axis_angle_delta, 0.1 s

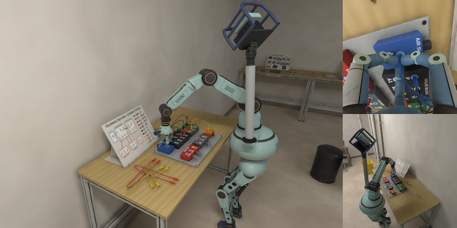R 415 411 888, 0 0 -100, 71 -70 0, 7, tips 0 -11 131, 10 5 131, -10 5 131. Base. Camera -303 1486 1661, 49 -78 -39, -85 -53 0

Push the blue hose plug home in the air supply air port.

position: 0.1 -0.1 -0.1; gripper: 0.0; thumb: 0.0 0.8 -0.5; index: -1.3 -0.7 -1.0; middle: 1.3 -0.7 -1.0
base: 0.0 0.0 0.0
